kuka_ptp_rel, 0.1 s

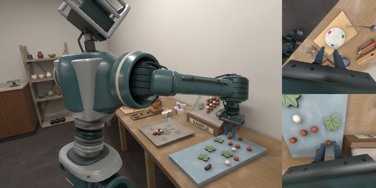R joints 76 44 -99 60 -89 68 28, 552 -369 46, 1 1 -100, 21 98 1, 26. L joints 88 43 -84 40 86 -92 97, 591 460 222, 1 -1 -100, 99 17 1, 30. Torso joints 431. Base. Camera -326 -569 528, 70 66 -27, 66 -75 -8

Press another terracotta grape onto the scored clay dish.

R: PTP_REL {A1 -0.31, A2 -0.35, A3 0.00, A4 -0.52, A5 0.03, A6 -0.26, A7 -0.16}
R: GRIP(24.9)
L: PTP_REL {A1 -0.01, A2 -0.03, A3 0.00, A4 -0.07, A5 0.00, A6 0.01, A7 -0.04}
